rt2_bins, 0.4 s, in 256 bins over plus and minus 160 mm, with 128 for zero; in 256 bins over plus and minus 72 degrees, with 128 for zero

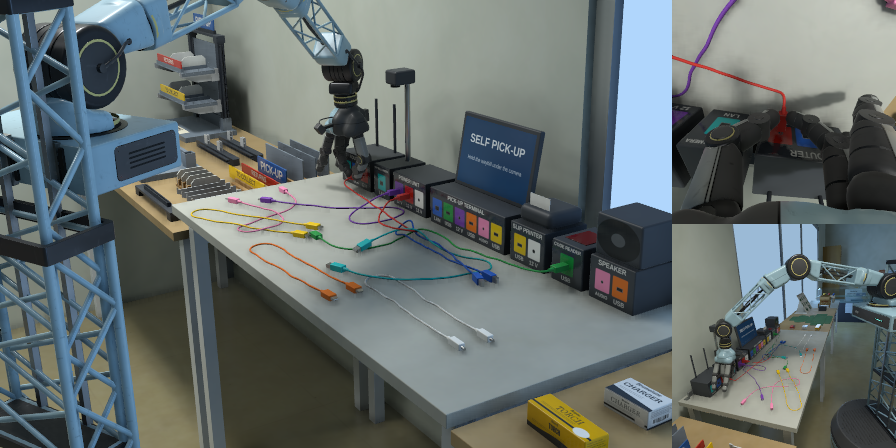R 950 39 57, 7 -2 -100, 34 94 0, 7, tips 0 -18 175, 30 103 173, 0 13 177, -30 97 176. Base. Camera -932 -1194 705, 78 53 -33, 55 -83 -4

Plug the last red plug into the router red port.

0 131 128 128 128 128 128 255 128 139 121 128 129 128 128 112 115 128 128 128 128 128 128
